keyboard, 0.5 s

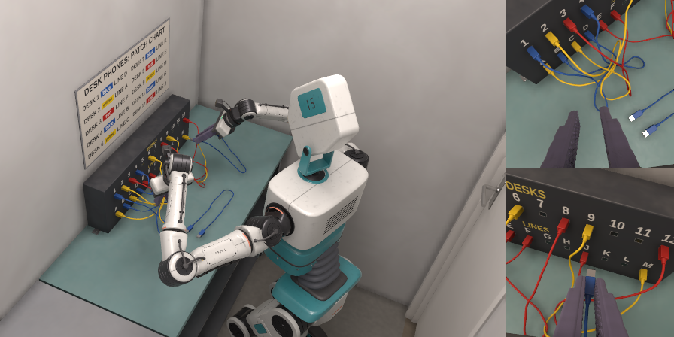R -59 1304 1622, -66 74 16, 22 -1 97, 13. L -150 1258 1230, -23 91 33, 82 0 57, 28. Camera 1472, 8 66 75, 99 -12 0

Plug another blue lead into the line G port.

R> a55 f23 s99 e8 x13
